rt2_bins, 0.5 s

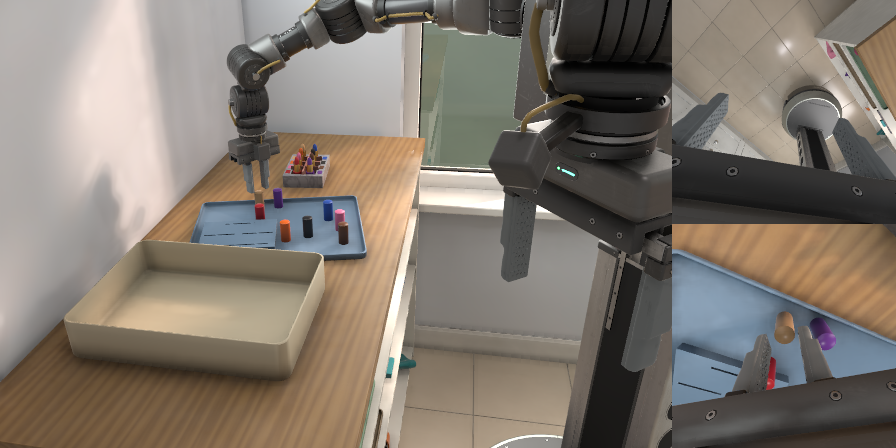R 466 -655 928, 0 0 -100, -97 -23 0, 30. L 562 393 1260, 0 0 -100, 0 -100 0, 110. Base. Camera 868 657 1519, -37 -81 -46, -90 43 -3

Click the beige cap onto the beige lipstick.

0 128 128 114 128 128 128 186 128 128 128 128 128 128 0 128 128 128
